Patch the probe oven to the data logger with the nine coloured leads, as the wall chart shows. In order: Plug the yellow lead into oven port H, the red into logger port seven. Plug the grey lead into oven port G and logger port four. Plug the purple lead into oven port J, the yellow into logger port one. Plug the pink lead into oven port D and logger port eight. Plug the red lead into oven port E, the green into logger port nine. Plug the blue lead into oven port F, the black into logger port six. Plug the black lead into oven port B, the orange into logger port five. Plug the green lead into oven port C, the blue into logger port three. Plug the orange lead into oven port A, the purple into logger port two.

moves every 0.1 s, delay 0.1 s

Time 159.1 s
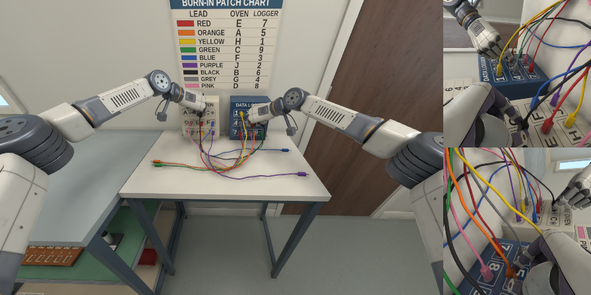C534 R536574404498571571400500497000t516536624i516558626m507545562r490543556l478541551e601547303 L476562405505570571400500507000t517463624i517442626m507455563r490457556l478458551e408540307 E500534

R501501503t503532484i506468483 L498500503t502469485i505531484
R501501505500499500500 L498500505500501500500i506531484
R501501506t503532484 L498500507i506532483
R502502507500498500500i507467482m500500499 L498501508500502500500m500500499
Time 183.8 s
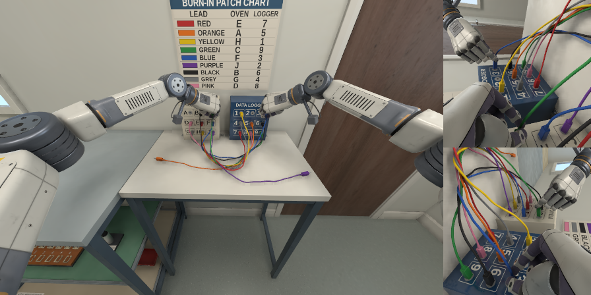C534 R549562400497571571400500496000t516538624i517554625m507544571r490540563l479540557e607541298 L490563401505571570400500508000t514461623i518447624m507456568r490460561l479460555e413540309 E500534

R502502510500498500500t500510497i501490496m500500497l500500498 L498501512500501500500t501491497i500507497m500500497l500499498e507500502
R502503512t498508498i501491497m500500497r500500497l500500498 L499502513501502500500i501508497m500500497r500499498l500499498
R502503514500499500500t498507498i501492497m500500497l500501498 L498502514m500499498r500499498
R503504515500499500500m500500497r500501497l500501498 L497502516501501499500t498490497i502511496l500499499
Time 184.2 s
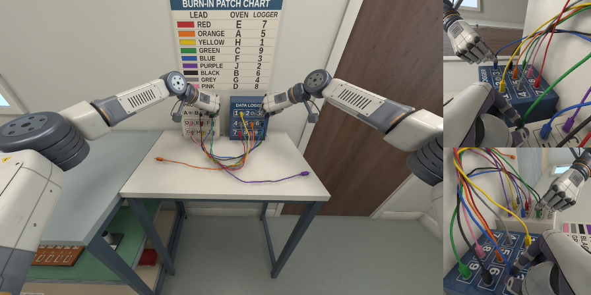C534 R549561402495571570400500494000t519539624i517555625m506544568r490539560l479540554e605542301 L490562403507571570401500510000t518461623i516446625m507456564r490459558l478459552e415540311 E500534

R504505516500499500500t497506498i501493497m500500497l500501498 L497503518500501499500t497489497m500499499r499499499
R503506515500499500500t497505499i501493498m500501498r500501499 L496504518t496488496i501513495r499499499
Rr500502499 L496504518t495489496
Rr500502500 Lt495490497i501512496
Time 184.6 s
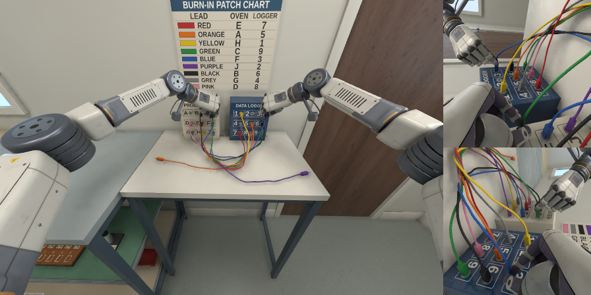C534 R549561405494571570400500491000t520539624i517555625m507544564r490540557l478541552e603543303 L490562405509571569401500513000t521460623i517445625m507455563r490458556l478458551e417542313 E500534

Rm500500501l500500501 Lt495491497i502510497r500499500
Ri500493498 Lt495492497
R502506513t495502499i500496498m500500502r499500501 L497504516t494494498i501508498
R502503507t495501500i500496499m500499503r500499502l501499502 L499503509t494495498i500507497
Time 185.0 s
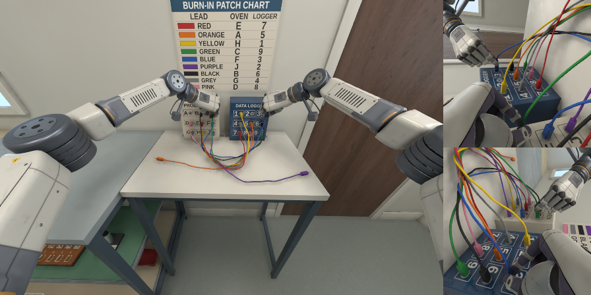C534 R549561405493571570400500491000t520539624i517555626m507545564r490542558l478541552e603543304 L490562405510571569401500513000t522460624i517445625m507455563r490457556l478458551e417542313 E500534

R501500501i500497499m500499503r500499503e507493494 L500502502t494495499i500506498m500500501
R500500500t495502499i500496499m500499503r500499503l501499502 L501502500t494496499i500505498m500500502r500500501l501501501
Rt496502499m500500502 Lt495495498
Ri500497499l500500501 Lt496495498r500501501
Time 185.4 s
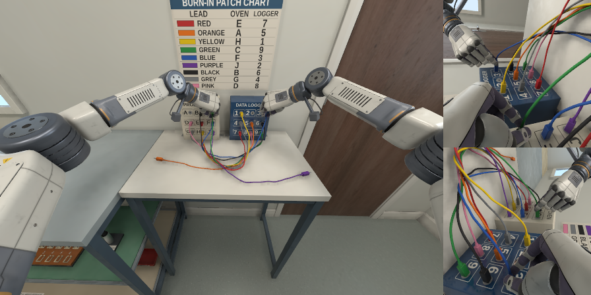C534 R549561402494571570400500492000t519538624i516555626m507543568r490541561l479540555e605541300 L490562402509571570401500512000t520462624i517446625m507455563r490457556l478458551e415540310 E500534

Rt497502499m500500502r500500501l500500501 Lt496496499i501504499m500501502r500501501l500500501
Rt497501500r500500502l500500502 Lt496495499i501505499r500501501
Ri500498500m500500502 L500500502t496493498i501506498
R501500502t497502500 L498500501t496494498i500505498m500500499
L497500502t496495499i500504499m499500500
Rt497501499 L498500504t496497499i500503499m500500501r500500501l501501501
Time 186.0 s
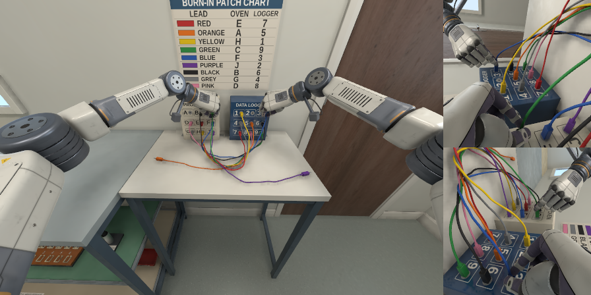C534 R549561402494571570400500492000t518537625i516555626m507543571r490541563l479540557e605541300 L490562402509571570401500512000t519462624i516446625m507456566r490458558l478459553e414540310 E500534

Rt497502499i501497499r500500501 L498501506i500503499m500500502r500500502l501501502
Rm500500501 L498501508t496498499i500503499m500500503r500501503l501501503
Rl500500501 L497502510t496499500i500502500m500500503r500501503
L497502512m500500503l500500502
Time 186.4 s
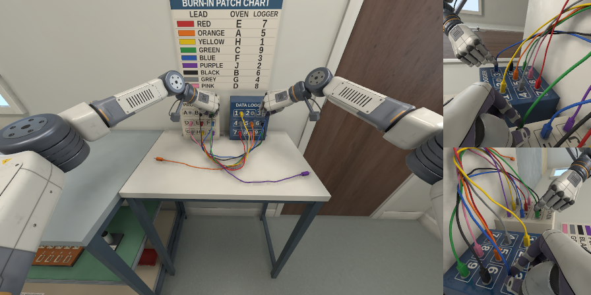C534 R549560402494571570400500492000t517538624i517555626m507543572r490541564l479540557e605541300 L489562402509571570401501512000t519461624i516445626m507456568r490459560l479460555e415541310 E500534

Rt498501500 L496503514m500500503r500500502l500500502
L496504515r500500502
Rm500500501 L495503514
Lm500500501l500500501
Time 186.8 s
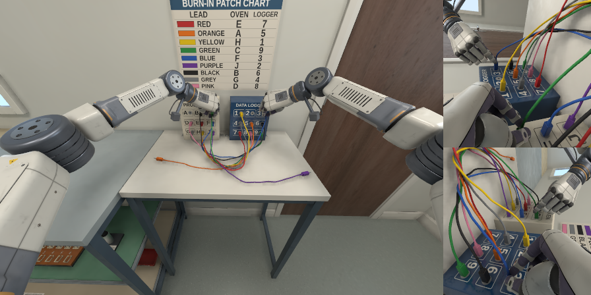C534 R549560402494571571400500492000t517538624i517554626m507543572r490541564l478540558e605541300 L489562404509571569401501513000t520462625i516444626m507456571r490459563l479460557e416542311 E500534

Ri500499500r500500501 Lr500500501
hold
hold
Lm500500501
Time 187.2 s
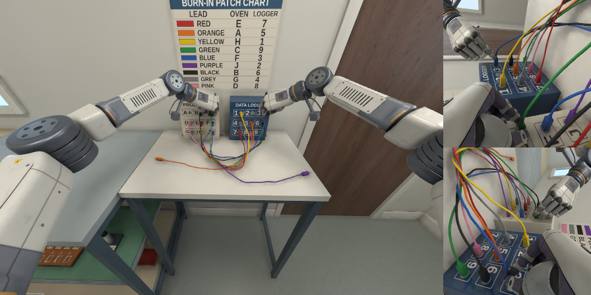C534 R549560402494571571400500492000t517539624i517554626m507543573r490541565l478540558e605541300 L488563406509571570401501512000t516463625i515440627m507456572r490459564l478460558e417542311 E500534

hold
L500501500
L501501497
L501501497
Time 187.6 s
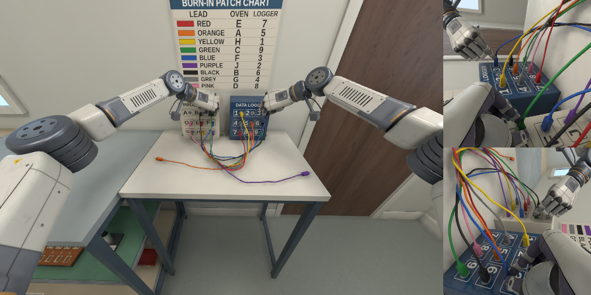C534 R549560402494571570400500492000t517539624i517553626m507543573r490541565l478540558e605541300 L488563406509571570401500512001t516464625i515440627m507456573r490459564l478460558e417542311 E500534

L501501497
L500500499
hold
hold
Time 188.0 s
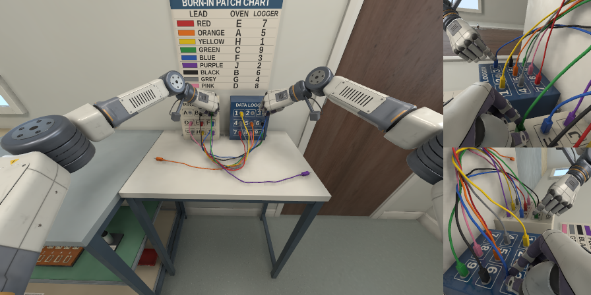C534 R549560402494571570400500492000t517539624i517553626m507543573r490541565l478540558e605541300 L489563405509571570401500512001t514465625i515441627m506456573r490459564l478460558e416542311 E500534

R500501501
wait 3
R500500500
hold
hold
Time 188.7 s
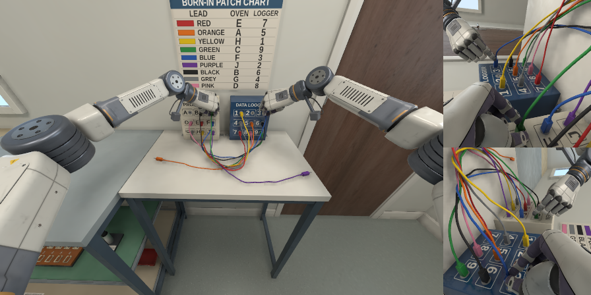C534 R549560401494571570400500492000t516538624i517553626m507543573r490541565l478540558e605540299 L489563405509571570401501512001t514465625i515441627m506456573r490459564l478460558e416542311 E500534

R500501501
Lt501497499i501504499
Rt498498500i499502500l501499501 Lt500499500i500501500
Rt499495500i499506500m500500501r500499501 Lt500501500i500499500
Rt499493500i499509500 Lt500503500i500497500
Rt499494500 Lt500505500i499494499
Lt500505500r500500501l500500501
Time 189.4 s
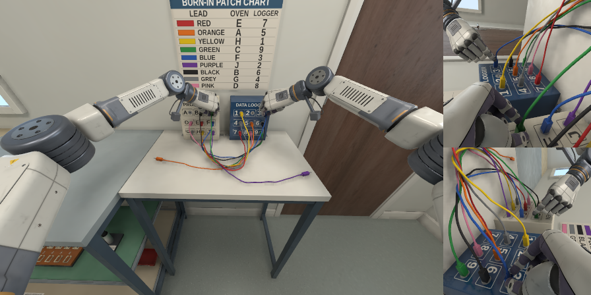C534 R549560402494571570400500492001t515534624i516558625m507543574r490540566l479539559e605541299 L489563405509571570401501512004t514466625i515439627m506456573r490459564l478460558e416542310 E500534

Lt501502499i500498499m500500501
Li500501499
Lt500499499
Lt500499500i500501500
Lr500500501
hold
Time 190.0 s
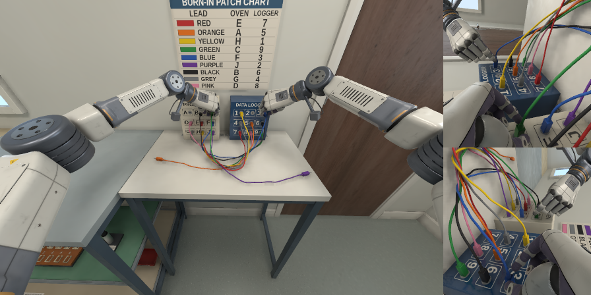C534 R549560402494571570400500492007t515531624i516562626m507543574r490540566l479539559e605541299 L489563405509571570401500512008t515469624i515437626m507456574r490459566l478460559e416542310 E500534

R500499499 L500499498
R501495494 L499493493
R503489489500502500500 L496486487500498501500
R505483481500508500500 L493480480500492501500
R506482474500515500500 L490481475500485500500
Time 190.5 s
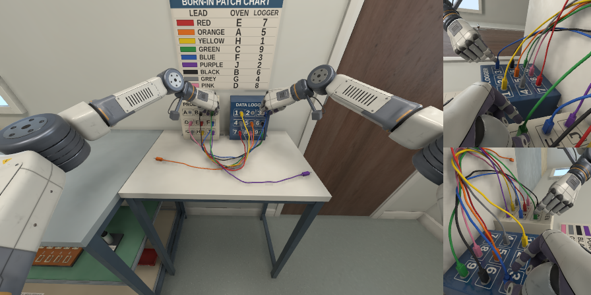C535 R549558399495571570400500493007t515531624i516562626m507543574r490540566l479539559e607540297 L488560402508571570401500511007t515469624i515437626m507456574r490459566l478460559e414540309 E500534

R510490469500519499500 L481489474500481499500
R514500467500520500500e525480466 L473500475500480500500e471473474
R516511468500520500500 L469511479500480500500e474477475
R516517469500520501500 L469517482500480500500
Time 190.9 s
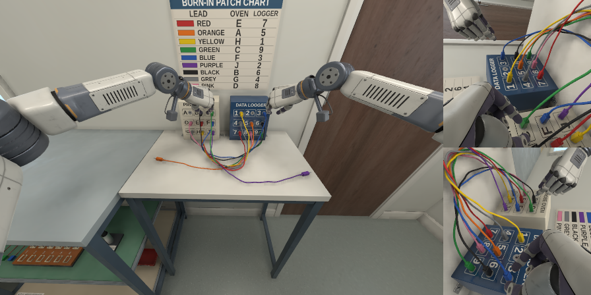C534 R554554388512571570401501516007t515531624i516562626m507544574r490540566l479539559e616532286 L480556393491570570401500487007t515469624i515437626m507456574r490459566l478460559e403530301 E500534

R515521470500520500500 L468519484499480499500
R515522470499520500500 L468520485499480499500
R515522470499520500500 L468520485499480500500
R516521471500520500500 L468520485500480500500
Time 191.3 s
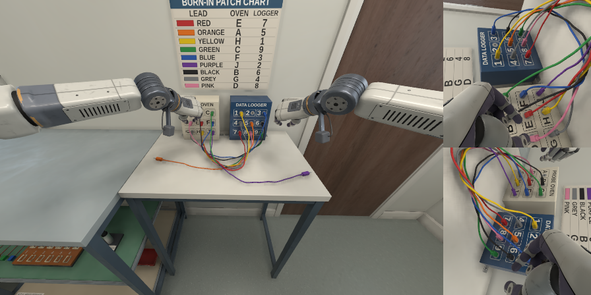C534 R561562376531571564410501543007t515531624i516562626m507544574r490540566l479539559e623529276 L467563385473571565408501461007t515469624i515437626m507456574r490459566l478460559e395525293 E500534

R516521471500520500500 L468520485500479500500
R516520472500520500500 L468520485500479500500e490502492
R516522472500520500500 L468521485499479500500e492502494
R515523473500520500500 L469521486500480500500e494504496
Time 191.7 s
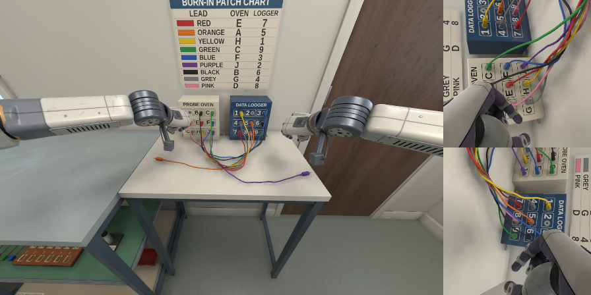C534 R568570364547570554424500565007t515531624i516562626m507544574r490540566l479539559e627532270 L453571379456571555422501437007t515469624i515437626m507456574r490459566l478460559e389527289 E500534

R513524477500520500500 L473523488500480501500
R511525481499520500500e496501508 L477525490499480501500
R508523486499520500500e491496514 L483523493499480500500
R506520490499520500500 L487520495500480500500
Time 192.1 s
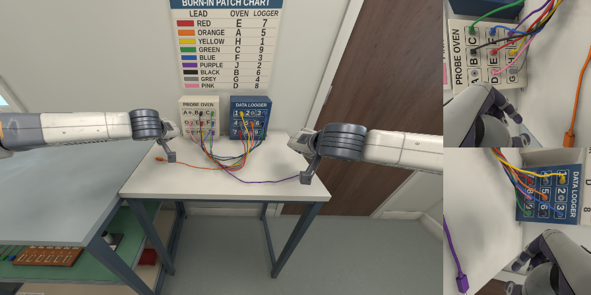C534 R574580353559571539445500584007t515531624i516562626m507544574r490540566l479539559e628534270 L441580373442571541443501418007t515469624i515437626m507456574r490459566l478460559e388529289 E500534

R504516493500520500500 L490516497500480501500
R503511496500518500500 L494512499500482501500
R501506498500512499500 L497506500500488500500
hold
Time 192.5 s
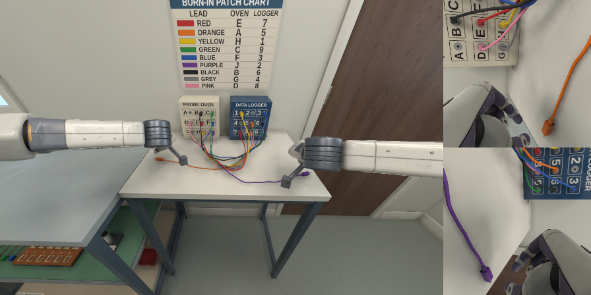C534 R576587349567571522469500595007t515531624i516562626m507544574r490540566l479539559e623533278 L437587371433571524467500406007t515469624i515437626m507456574r490459566l478460559e393530294 E500534

L500500499
hold
R501500500
hold
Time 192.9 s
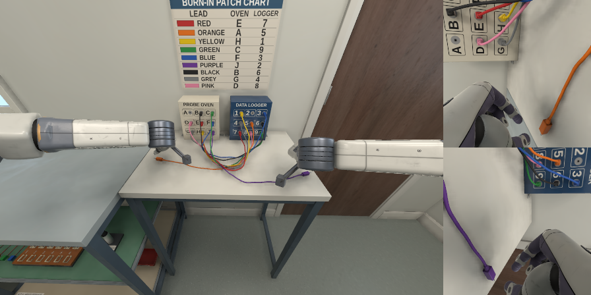C534 R576587349569570519474500596007t515531624i516562626m507544574r490540566l479539559e622532280 L436587371433571521471501404007t515469624i515437626m507456574r490459566l478460559e394531295 E500534

R500502500 L500501500
R500508501500500501500 L499508499499498500500
R501516501 L499515499499497501500
R501520502 L499520500e504505505
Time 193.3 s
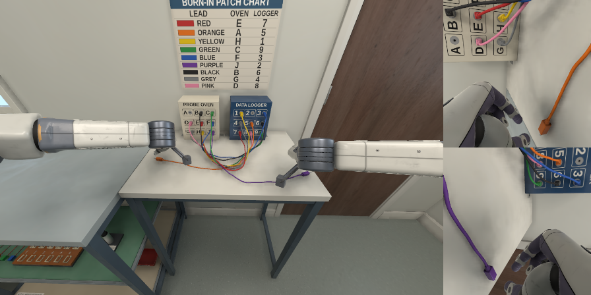C534 R577588349568571519474500596007t515531624i516562626m507544574r490540566l479539559e622533280 L436588371432571520472500404007t515469624i515437626m507456574r490459566l478460559e394531295 E500534

R500521501e498505505 L500520500e503505504
R500516500 L500516500
R500511499 L500512499
R500506499
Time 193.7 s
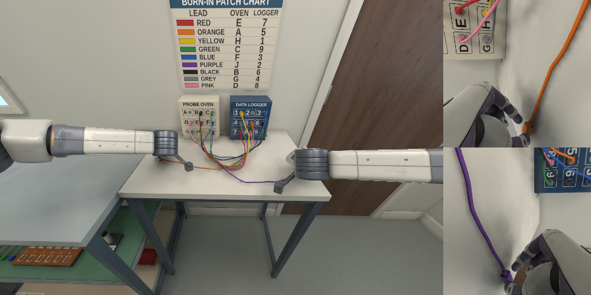C534 R577595349568571519474500596007t515531624i516562626m507544574r490540566l479539559e621535281 L436596370431570518473499404007t515469624i515437626m507456574r490459566l478460559e395533297 E500534

L500502500
R500501500
hold
Rt500501500i500498500 Lt500499500i500503500
Rt500505500i500495500 Lt500495500i501506500
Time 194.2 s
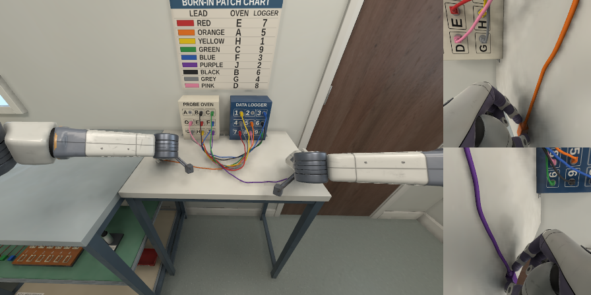C534 R577597349568571519474500596007t515531624i515562626m507544574r490540566l479539559e621536282 L436597371431570519473500404007t515469624i515437626m507456574r490459566l478460559e395534297 E500534

Ri500494500 Li501507500
Rt500504500i501493500 Lt500495500i501508500
Rt500504500i501492499 Lt500499500i501505499
Rt500504499i501493498 Lt501492497i502510496m500500499r500500499
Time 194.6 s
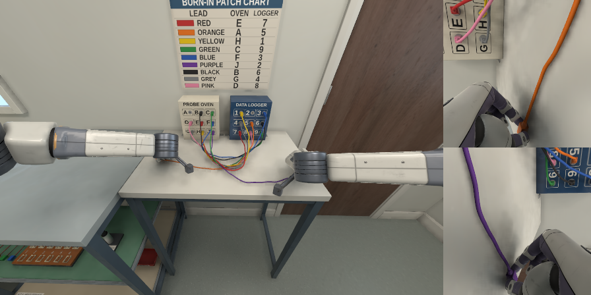C534 R577597350568571519474500596002t515535625i515559627m507543574r490540566l479539559e621536282 L436597371431570519473500404002t515466625i516442627m507456574r490459566l478460559e395534297 E500534

Rt501510496i502487495m500500498r500501498l500501498 Lt502486495i503515494m500500497r500500497l501500497
Rt502516493i503482492m500500497r500500497l500500497 Lt502485495
Rt502517494i503481493m500500497r500500497l501500497 Lt502485495i503515494m500500497r500500497
R501495500i503482493m500500497r500500497l501500498 L501497500t502484494i503517492m500500497r500500497l501500498
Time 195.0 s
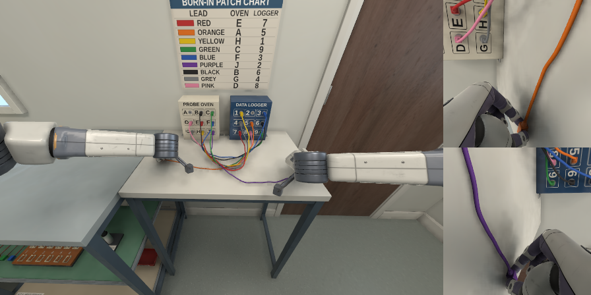C534 R577597350568571519474500596000t515536624i516557626m507544572r490540564l479539557e621536282 L436597371431570519473500404000t515464624i516443626m507456571r490459563l479460557e395534297 E500534

R501486500m500500497r500500497l501501498 L501489500t502483494i503518492m500500497l501499498
R500474500500496500500t502514495i503485494m500500497r500500497l500500498 L501480500500505500500m500500497r500500497l500500498
R499466500500488500500t501509497i502490496m500500497r500500497l500500498 L500472499500512500500t502489496i500513495m500500497l500500498
R495461503500483500500t501507498i501492497m500500497l500500498e514491475 L500468498500518499500t502493498i498508497m500500497r500499497l500500498
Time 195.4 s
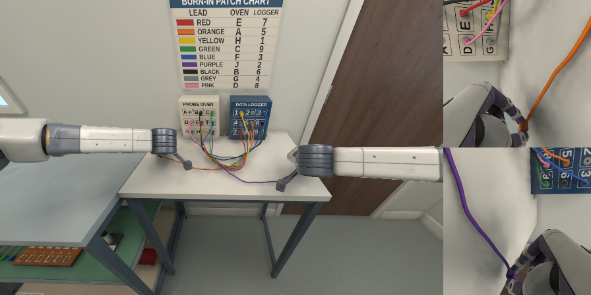C535 R577590349567571521470500595000t515536624i516557626m507544568r490540560l479540554e622534279 L436592370432570522469499405000t514464624i519443626m507456567r490460560l479460554e394532296 E500534

R491461509500481500500m500500497r500501498l500501498e510491480 L502465500500519499500m500500497l500499498
R485464517500481500500t501510497i501490497m500500497r500501498e503490489 L506466504500520500500
R481471523500481500500t501512496i502488496l500501499e498492498 L510469507500520500500t502490497i501510497m500499498r499499498l500499499
R478475526500481500500t502513496i503486495m500501498r499501499l500501499e495492503 L513471509500520500500t502488496i502512496l500499499
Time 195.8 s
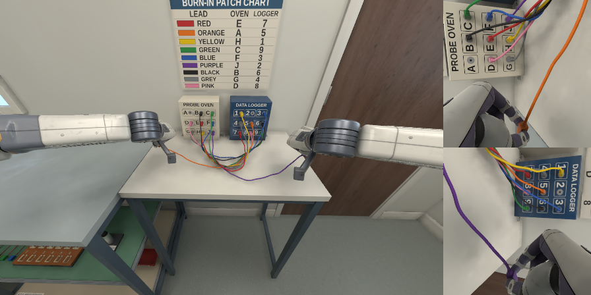C534 R572575355560571538446500584000t515535624i516558626m507544564r490541558l479540552e626531272 L438578372440570539445499416001t515465624i516443626m507456564r490459558l479459552e387529288 E500534

R476475527500481500500t502515495i503484494r499501499e493492507 L515470511500519499500t502487496i502513496
R477476527500481500500t502516494i502483493l500501499e492492508 L516472512500519500500t502485495i502515494r500499499
R477476527501481501500t502517494i502482493r500501499e491492509 L517472512500520500500t502484494i503517493
R477476528501480501500 L517474512500520500500t502483494i503518493
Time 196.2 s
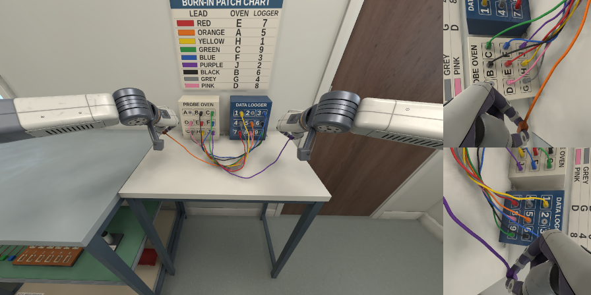C534 R562566366548571552426501567000t515536624i516557626m507545563r490542557l478542551e623528275 L445567377453570553425499434001t516465624i516443626m507455563r490458556l478458551e385526284 E500534

R476476528500480500500r500501499 L517473513500520499500i503517493
R476478528500481500500 L518476515500520499500
R474481529500481500500 L520482518500520499500
R473490528501481500500 L521493520500520500500
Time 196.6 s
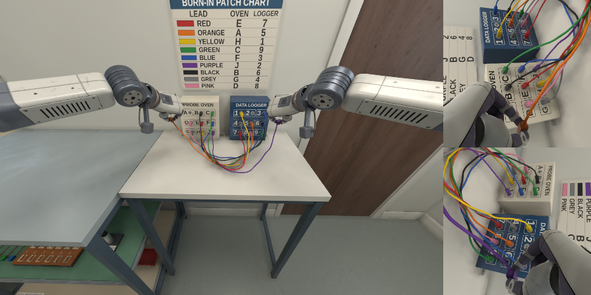C534 R552556377532571563411500546000t515536624i516557626m507545563r490543556l478542551e618525280 L453557383470571564410500457000t516464624i516443626m507455563r490457556l478458551e386525285 E500534

R471500528501480500500 L521504523501520500500e513511518
R472510527500480500500 L517512524501520500500e512519520
R476514527500481500500 L512514525500520500500
R484513526500481500500 L507512523500520500500
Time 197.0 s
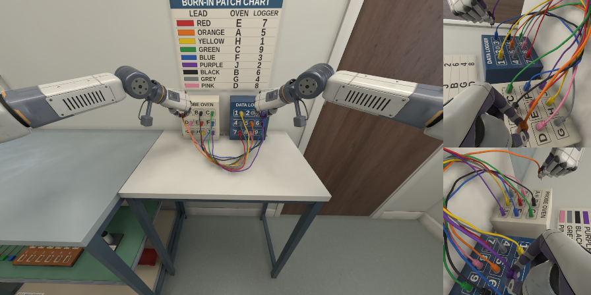C534 R540557389514571569402501520000t515536624i516557626m507545563r490543556l478542551e610528290 L461558392488571570401500483000t516464624i516443626m507455563r490457556l478458551e391529292 E500534

R491511525501481500500 L503509521500520500500
R497508522501485500500 L502506517501515500500
R498505517 L501504513501508500500
R499502510t503514495i503485494r500501500 L501502508t502485495i503515494m500500499
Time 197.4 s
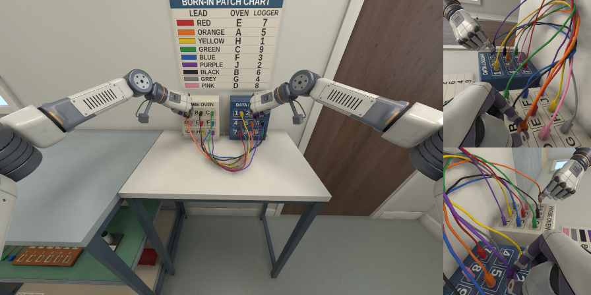C535 R536561398499571570400500498000t515536624i516557626m507545563r490543556l478542551e604538299 L463562400505571570400500507000t516464624i516443626m507455563r490457556l478458551e397540300 E500534

Rt502509497i501490497 Lt501491497i501509497
Rt502507498i501492498 Lt501492498i501508498
Lm500500501
Rl500500501
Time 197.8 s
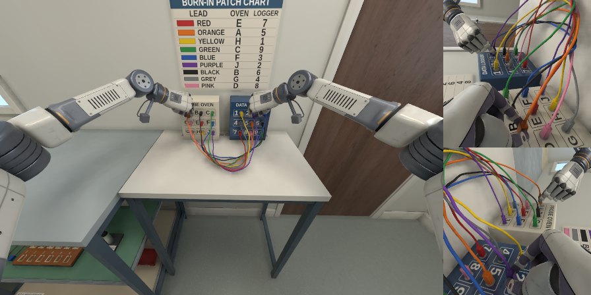C534 R536561400498571571400501497001t516536624i516558626m507545563r490543556l478542551e602539301 L463562401505571571400500508001t516465624i516442626m507455562r490457556l478458551e399541302 E500534

R500500501 L499500501
R501500503 L499500503
R501500504 L499499505
R501500505 L500500506
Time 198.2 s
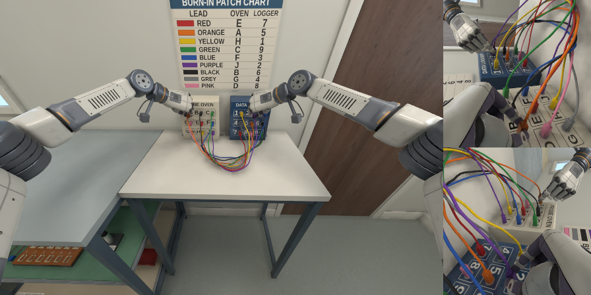C534 R536561401499571571400501497001t516535624i516558626m507545563r490543556l478542551e602539301 L463562402505571571400500507001t516465624i516442626m507455563r490457556l478458551e399541302 E500534

R500500506 L500500506
R500500505e496498502 L500500505
R500500504e497499501 L500500505
R501500504e497499501 L500500504
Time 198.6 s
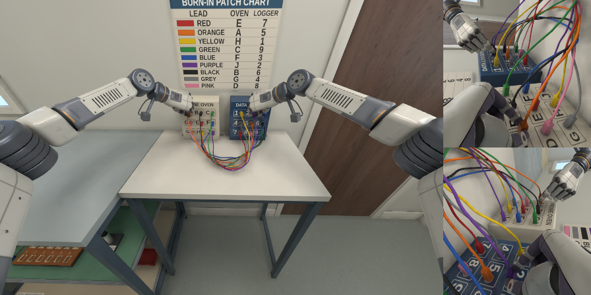C534 R536561403498571571400501497001t516536624i516558626m507545563r490543556l478542551e600540302 L463562404505571570400500507001t516464624i516442626m507455563r490457556l478458551e401542303 E500534

L500500504i502510496
R500501503t500509498i502490497 Lt500490497i502512496
Rt500510497i502488496 Lt500488496i502513495m500500499
Rt500512496i502486495l501500500 Lt500486495i502515494
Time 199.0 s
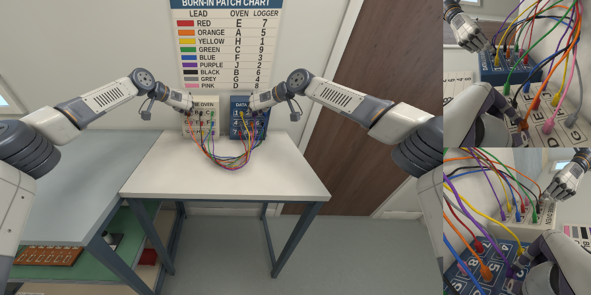C534 R536561403498571571400501497001t516536624i516558626m507545563r490543556l478542551e599539303 L463561405505571571400500507001t517464624i516442626m507455564r490457556l478458551e402542304 E500534

Rt500514495i502485494 Lt500485495i503517494
Rt500516494i503483493 Lt500483494i503518493
R501501503t502525489i505474488 L500502503t501474489i505527487m500500501
R502502504500499500500t503531485i507468483 L499502504t502469485i506532483
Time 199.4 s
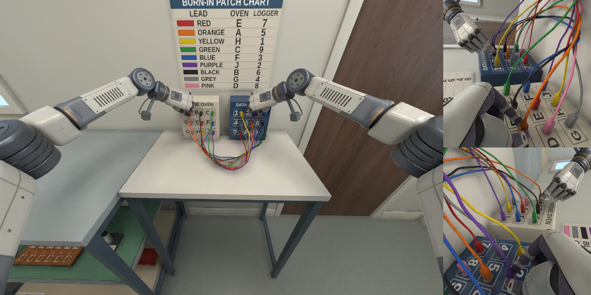C534 R536561404498571571400501497000t516536624i516557626m507545563r490543556l478542551e599539303 L463561405505571571400500507000t517464624i516443626m507455563r490457556l478458551e402542304 E500534

R502502506t503531485 L499502506500501500500t503468484i507533482
R502503507500499501500t503531485i507467482 L499502507m500500499
R502503508500499500500 L498503508500502500500t502469485
R502503508500498500500 L498503508
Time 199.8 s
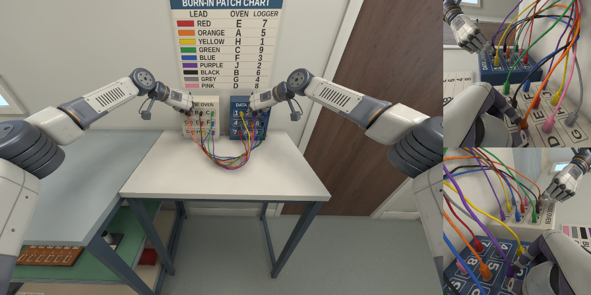C534 R536561405497571571400500495000t516537624i516557626m507545563r490543556l478542551e598540304 L463562406506571570400500509000t517463624i516443626m507455563r490457556l478458551e404542305 E500534

R502502507 L498502508
R502503507 L499503507500500500500
L499503507
hold
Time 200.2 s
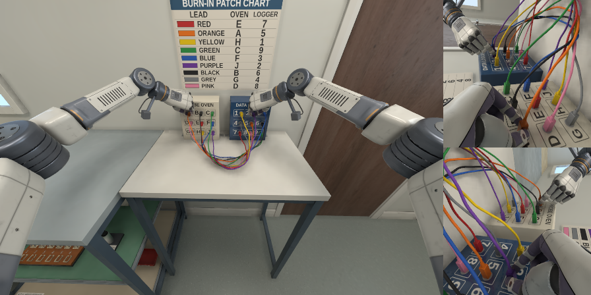C534 R536561406495571571400500494000t516537624i516557626m507545563r490543556l478542551e597541305 L463562407508571570401500511000t517463624i516443626m507455563r490457556l478458551e405543307 E500534

hold
R502503505t501522491i505476489 L499503505t501478491i505525489e500497500
R502503503t500507498i501493498 L499503503t500493498i501508498e498496499
R501503500500501500500t500499500i500501500 L499503500t500501500i500499500
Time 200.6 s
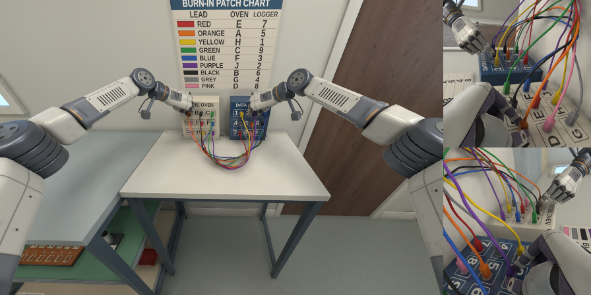C534 R536561405496571571400500494000t516537624i516558626m507545563r490543556l478542551e597541305 L463562407507571570401500510000t517463624i516443626m507455563r490457556l478458551e405543306 E500534

R500504496t500497500i500503500 L500504496500499500500t500503500i500497500
R499503493500502500500t500494500i499505499m500500501 L501503493500498500500t500505500i500495499m500500501r500500501
R499502491t500494500m500501504r500500503l500500503 L501502489t500506500i500495499m500500502r500502503l500500503
R498500490500501500500t499496500m500500505r500498506l501498505 L501500488500499500500t499504500i499497499m500501507r500502506l500501504
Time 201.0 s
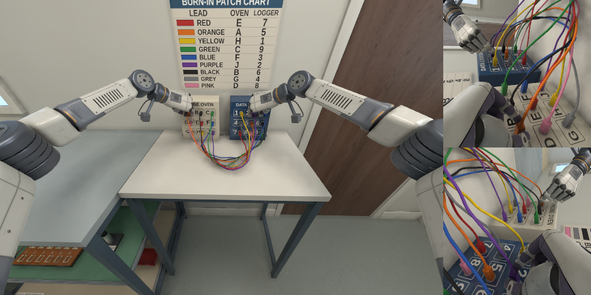C535 R536562403497571571400500496006t516533624i515562626m507545564r490543556l478542551e600540302 L463563404506571570400500509006t517467624i516438626m507455563r490458557l478458551e402542304 E500534

R498501491500501500500i500501500m499499508r500496505l501497504 L501501489500499500500t499501500m500503506r500500505
R499501494i500499500r500498505l500498504 L501501494500499500500m499501506r500500503l501502505
Rm500500502r500499504l500499503 Li500501500m499499504r500500502l501502503
Rm500500502l500500502 Lm500499504r500500502l501501503
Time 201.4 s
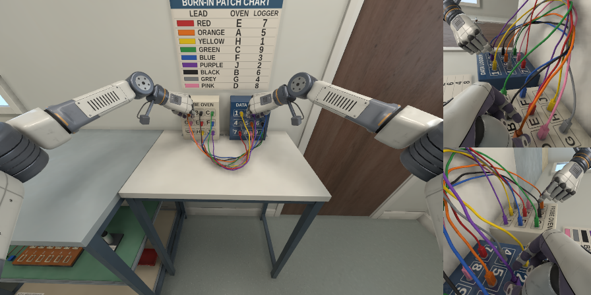C534 R536563400498570571400500497009t515530624i515564625m506544572r490540563l478539557e602540301 L463563401505571571400500507009t516470624i515436625m506457570r490459562l479460557e398541301 E500534

Rr500500502l500500502 Lt499500500r500500502l500500502
Lm500500502r500500502
Rt500503501i501495500m500500502 Lt499496500i500504500r500501502l500500501
Lt500496500
Rt500504500i501495500 Lt500496500i500504500
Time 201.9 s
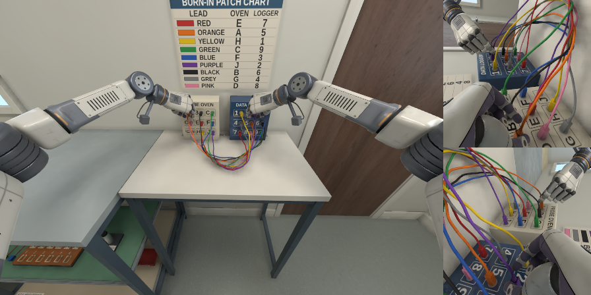C534 R536562400498570571400500497008t515530624i515563626m506544573r490540566l478539560e602540301 L463563401505571571400500507007t515469624i515437625m506456574r490459565l478461559e398541301 E500534

Rt500505500i500496500 Lt500496500i500504500
Rt500505499i500496499 Li500504500
Rt501513496i502487495m500500497r500500498l501500498 Lt501493498i501508498m500500499r500500499l500500499
Rt500504499i501496499m500500499r500500501l501500500 Lt502482494i503518493m500500497r500500497l500500497
